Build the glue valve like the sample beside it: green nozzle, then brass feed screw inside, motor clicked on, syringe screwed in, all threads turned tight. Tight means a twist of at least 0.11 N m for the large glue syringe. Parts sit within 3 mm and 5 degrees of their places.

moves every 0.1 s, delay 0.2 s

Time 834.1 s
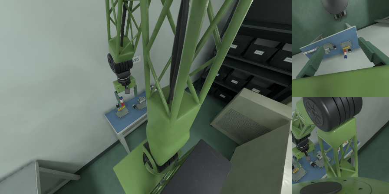C546 R471616353500600500417500444104e511463292

hold
B497500497
B488500489
B477500479
B465499469
B456498460
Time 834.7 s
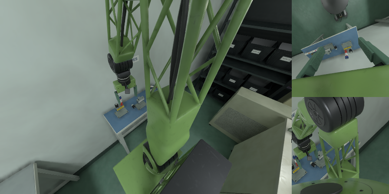C546 R471616353500600500417500444104e510463293

B448497453
B442495448
B439492445
B439489444
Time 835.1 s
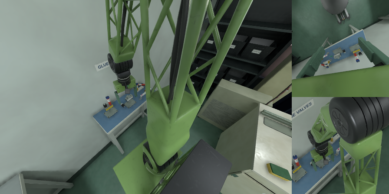C546 R471616353500600500417500444104e508463294

B442487445
B446486449
B452485455
B461485462
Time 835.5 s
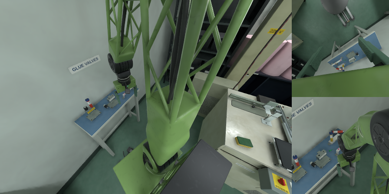C546 R471616353500600500417500444104e508463293

B470488470
B480492479
B491496490
hold
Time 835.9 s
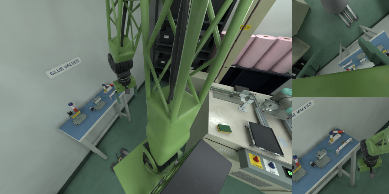C546 R471616353500600500417500444104e510463293

hold
hold
hold
hold
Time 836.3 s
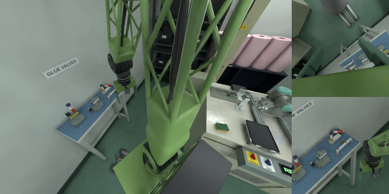C546 R471616353500600500417500444104e511463292

R492503508498497499500
R483507517497495497500
R474511526496493496500
R470512529495491496500
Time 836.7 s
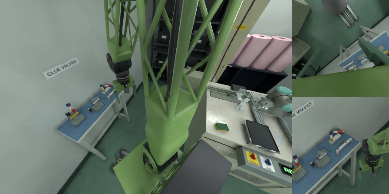C546 R469616356501600498419500442104e509463295

R469513531495490496500
R467514533495490496500
R467513533496491496500
R467513533497492497500
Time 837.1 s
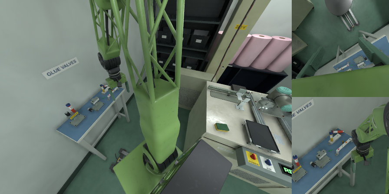C546 R456622368509599491427501431104e494467314

R467514533497492497500
R468514533497492498500
R467513534498492498500
R467513533498492498500
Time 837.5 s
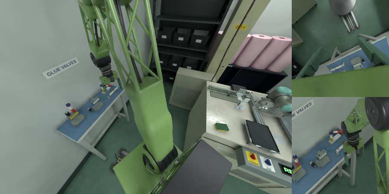C546 R441628383516598487437500422104e478475333

R466513533498492498500
R467514534499492498500
R468514534499493499500
R467513533499493499500
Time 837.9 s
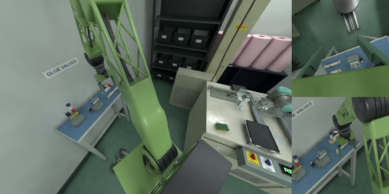C546 R426634398521597486447499415104e464484347

R467513534499493499500
R466514534500493499500
R467514534500493499500
R467514534500493499500
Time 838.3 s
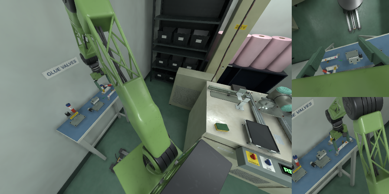C546 R411639413524596486456498410104e451495359

R467513534500493500500
R466513535500493500500
R466514535501493500500
R466514534501494500500
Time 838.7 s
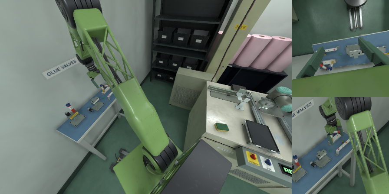C546 R396645428527596488466498406104e439508369

R467513533501494500500
R468513533501494500500
R473512528501495500500
R480509521501496500500
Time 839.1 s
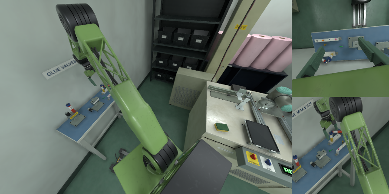C546 R381651444529595492476499403104e428522379

R489504512
hold
hold
hold
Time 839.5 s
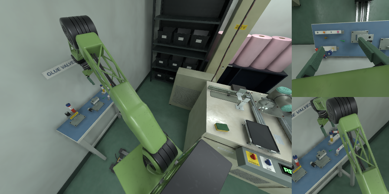C546 R374654451529595494480500402104e422532384

R499511499502510501460
R497523498504520503460
R496533498505528504460
R496537498505534505460
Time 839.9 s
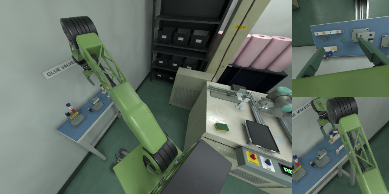C546 R374657451527596493470501405099e422532385

R495539498505537505460
R495540497504538504464
R495540497503538503500
R496539498503538503500
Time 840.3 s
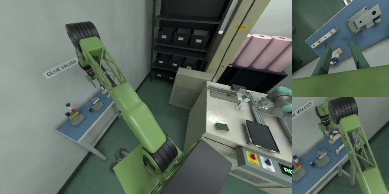C546 R372674450516598489426504433044e421538389

R496539499503538503500
R496538499502538502500
R496538498501539502500
R496537498501538502500
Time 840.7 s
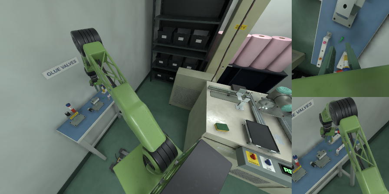C546 R370692449505599487401503485030e420546395

R497533499500534501500
R497529500500529501500
R498523500500523501500
R499517499500517501500
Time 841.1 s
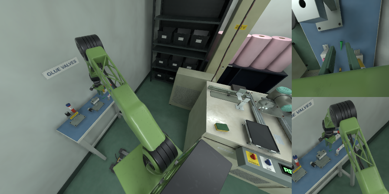C546 R368707448496599487408501539030e418554400

R499509500500509500500
R500502500500503500500
hold
R500500500
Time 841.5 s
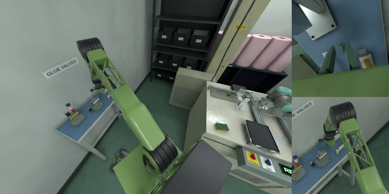C546 R368713448493599488418501558030e417559402

hold
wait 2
R499500500
hold
hold
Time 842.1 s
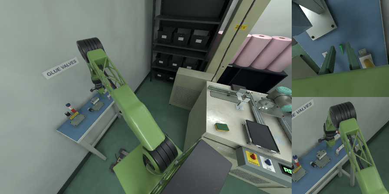C546 R368713448493599489418501558030e417559402

hold
R500506499500501500489
R500512499
R500515499500501500500
R500515498
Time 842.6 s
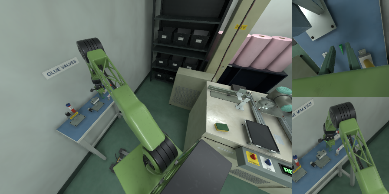C546 R367714448492599489419500558029e417559402

R499514498
R499511499
R499508499
R500505499
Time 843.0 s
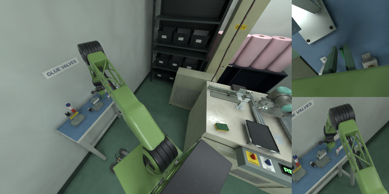C546 R367721448492599489419501559019e415564403

R500503500
R500502500500501500490
hold
R500501500500500500500
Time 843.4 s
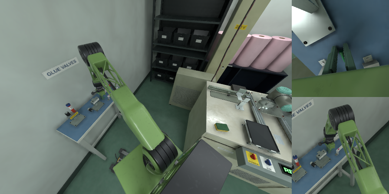C546 R367723447492599489419500559018e414566404

hold
hold
hold
R500489500
R500477499
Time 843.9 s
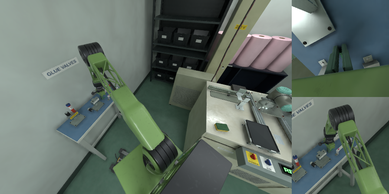C546 R367723447492599489420500560011e414566404

R500465498
R499459498498501501500
R498454492493502503500
R497451486488503506500
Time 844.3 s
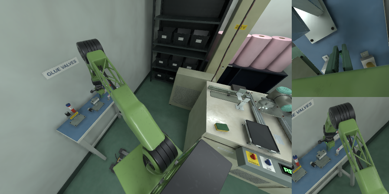C546 R367714447492599489420500560011e416559401

R496454478483504511500
R494458472478505515500
R492461470475506519500
R491463471475507522500
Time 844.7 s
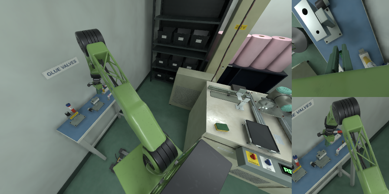C546 R366694441482595474422503563011e424546399

R490467473476508524500
R490473473476509526500
R491480474477511527500
R492486477479514527500
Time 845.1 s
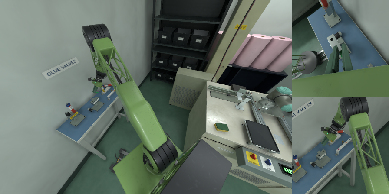C546 R362677428452570447428503570011e433542403

R492491479481517527500
R492495481483520526500
R495501485488519521500
R497510489493515515500
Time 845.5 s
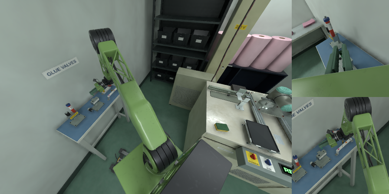C546 R358670417421527445443500582011e435550409

R498516494496509509500
R499516498
R501510499
hold
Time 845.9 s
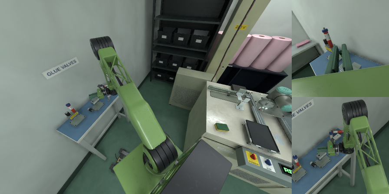C546 R356674412407501463463500593011e430561413

R500501500
hold
hold
R500503500
R500507500
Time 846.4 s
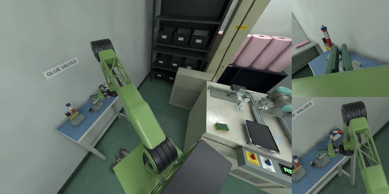C546 R356676412407500463463500593011e429564414

R500511500
R500514500
R500516500
R500515500
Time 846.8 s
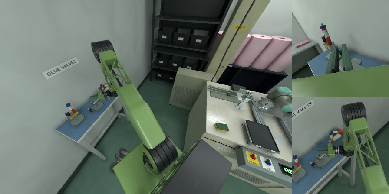C546 R356679412407500463463500593011e429566415

R500512500
R500509500
R500505500
R500502500
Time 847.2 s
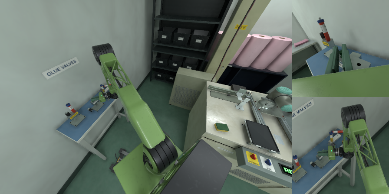C546 R356685412407500463463500593011e427572417

R500501500
hold
hold
hold
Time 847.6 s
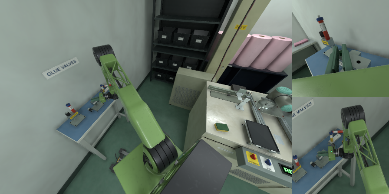C546 R356687412407500463463500593011e427573417

R501501500
R501502499
R500502499
R500502500
R500502500
R500503500
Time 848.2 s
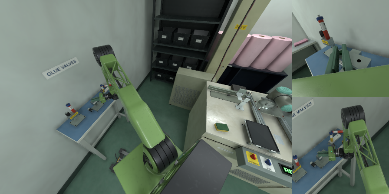C546 R357687412407500463463500593011e427574418

hold
R501501500500501499517
hold
R501501500499500500500
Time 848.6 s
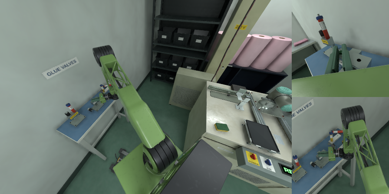C546 R356688412407500463463500593011e427574418

hold
R499501501
R499501501500500500500
hold
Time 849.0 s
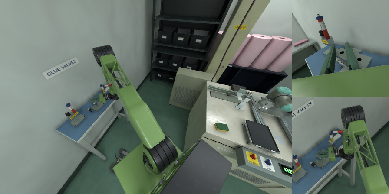C546 R357688412407500464464501593027e427574418

hold
R505492505502498499500
R511484511506494498500
R516485519515487497500
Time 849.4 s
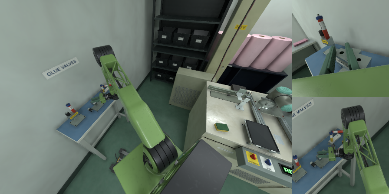C546 R357688412407501463463500593028e427574418

R517493527524481494500
R517499531528479492500
R517500531529480492504
R516503532530480491500
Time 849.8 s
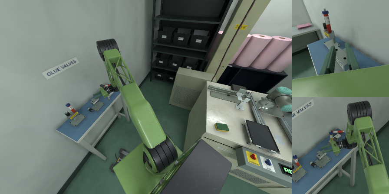C546 R364683422418519446443480580028e436565419

R517505533530480490500
R517507534530480490500
R517511536530480489500
R517516537529480489500
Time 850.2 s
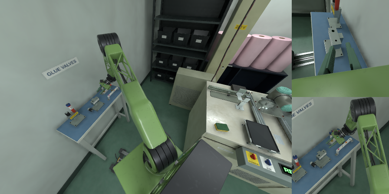C546 R371684437441555441420460544032e441556417

R518520537528479489500
R518524539528478488500
R518526540527477488500
R517526540525477489500
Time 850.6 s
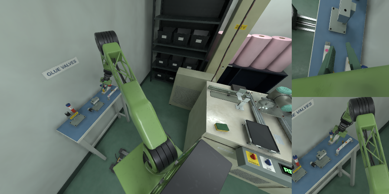C546 R379692454468585458407464499032e440552414

R516525538523478490500
R513521532519481492500
R510517525515484494500
R508513519512487495500
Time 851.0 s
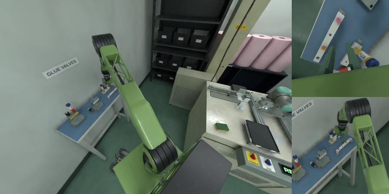C546 R387702471492599485410486458032e435556413

R506510513508490496500
R503506506504495498500
hold
R501501499
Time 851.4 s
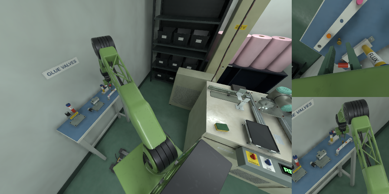C546 R390707480500600499419499441032e433559413

hold
hold
R500500499
R500500499
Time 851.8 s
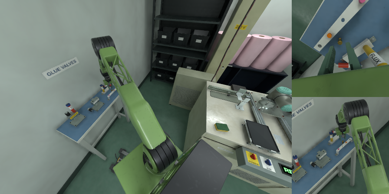C546 R390707480500600500419500441032e432559413

hold
R500500499
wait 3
R501506500500500500494
R501512501
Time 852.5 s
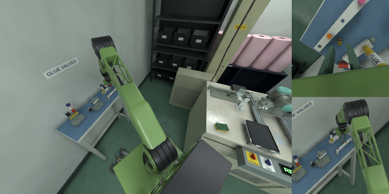C546 R390707479500600500419500441032e432559413

R500515501
R500515501
R500513500
R500511500
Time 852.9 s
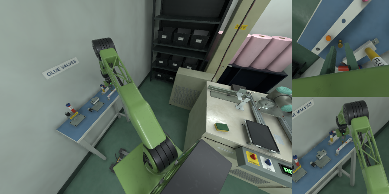C546 R390712479500600500419500441026e432562415

R500507500
R500505500
hold
R500501500
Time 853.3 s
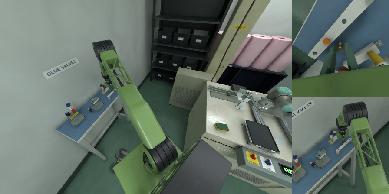C546 R390716480500600500419500441026e431565416

R500500500501500500484
hold
hold
hold
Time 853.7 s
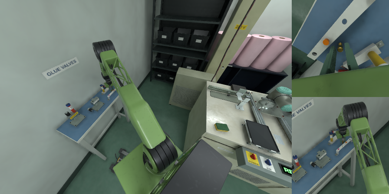C546 R390717480500600501419500441022e431566416

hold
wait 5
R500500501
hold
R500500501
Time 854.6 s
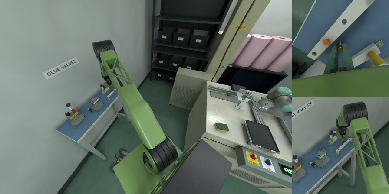C546 R390717480500600501419500441014e431566416

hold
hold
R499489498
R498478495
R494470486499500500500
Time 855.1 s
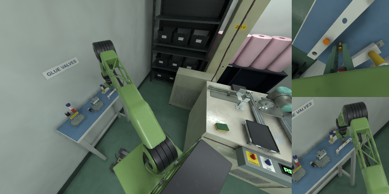C546 R390717480500600501419500441014e431566416

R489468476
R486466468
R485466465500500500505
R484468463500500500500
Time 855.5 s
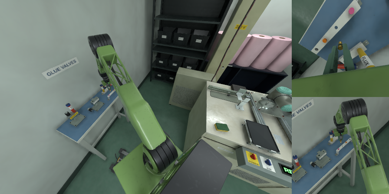C546 R387703472500600500419500441015e431556410

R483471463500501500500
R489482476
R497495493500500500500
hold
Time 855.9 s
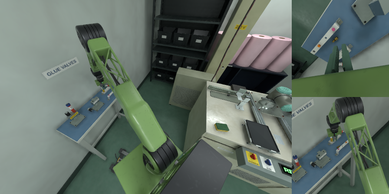C546 R380690457499600501419500442010e427541397

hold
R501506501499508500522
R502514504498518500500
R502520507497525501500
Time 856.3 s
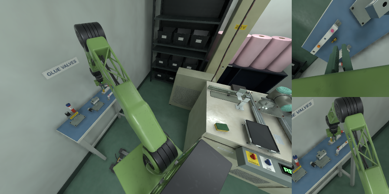C546 R379690456500600501418500443011e427539396

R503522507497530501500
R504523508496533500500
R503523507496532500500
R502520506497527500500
